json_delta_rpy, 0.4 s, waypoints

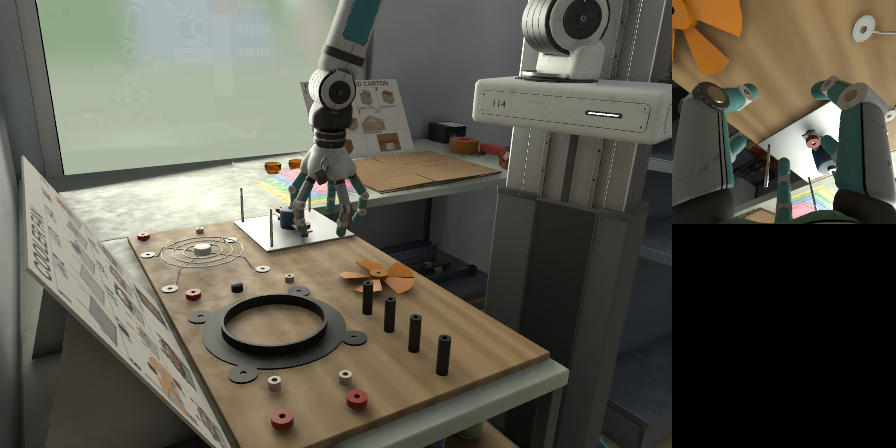R 385 -277 904, -3 -8 -100, -27 -96 9, 103, tips 0 -60 147, 59 -19 147, 35 48 147, -35 49 147, -58 -19 147. Base. Camera 1072 445 1243, -66 -67 -33, -71 70 1

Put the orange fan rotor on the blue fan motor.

{"arm": {"position": {"x": 3.2, "y": 31.9, "z": 5.0}, "rotation": {"roll": 1.1, "pitch": 0.0, "yaw": 5.1}, "grip": 0.87, "thumb": {"thumb_x": 0.0, "thumb_y": -18.0, "thumb_z": 0.1}, "index": {"index_x": 17.7, "index_y": -5.3, "index_z": 0.1}, "middle": {"middle_x": 11.2, "middle_y": 15.6, "middle_z": 0.1}, "ring": {"ring_x": -11.2, "ring_y": 15.6, "ring_z": 0.1}, "little": {"little_x": -17.7, "little_y": -5.4, "little_z": 0.1}}, "base": {"forward": -0.4, "left": 0.4, "turn_left": 0.0}}
